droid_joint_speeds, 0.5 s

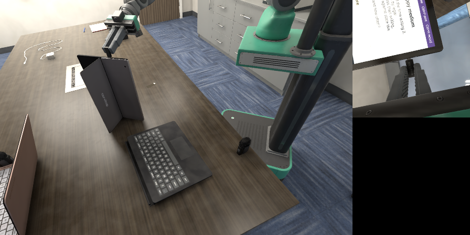R joints -20 55 10 49 -69 11 -25, 566 520 319, -9 94 -32, -99 -10 -1, 14. Torso joints 535. Camera 108 988 570, 32 -64 -70, -92 -38 -7

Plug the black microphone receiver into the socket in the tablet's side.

[0.00, -0.01, 0.00, 0.00, 0.00, 0.01, 0.01, 1.00, 0.000]
